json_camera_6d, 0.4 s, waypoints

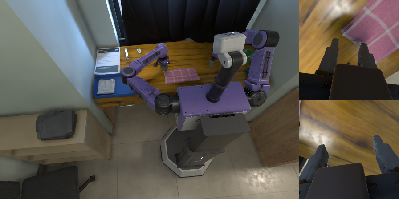R 509 -295 1348, 6 50 87, 71 -63 31, 84. L 116 -258 1395, 15 45 88, 64 63 -43, 38. Base. Camera 1179, -4 -47 -88
{"right": {"position": [0.509, -0.295, 1.348], "rotation": [-0.703, -0.595, 0.389, 0.708, -0.633, 0.313], "gripper": 0.084}, "left": {"position": [0.116, -0.258, 1.395], "rotation": [0.751, -0.632, 0.191, 0.643, 0.632, -0.433], "gripper": 0.038}, "base": [0.000, 0.000, 0.000]}

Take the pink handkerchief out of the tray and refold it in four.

{"right": {"position": [0.584, -0.288, 1.314], "rotation": [-0.269, -0.832, 0.485, 0.962, -0.261, 0.086], "gripper": 0.084}, "left": {"position": [0.120, -0.242, 1.387], "rotation": [0.468, -0.810, 0.352, 0.877, 0.379, -0.295], "gripper": 0.038}, "base": [0.000, 0.000, 0.000]}
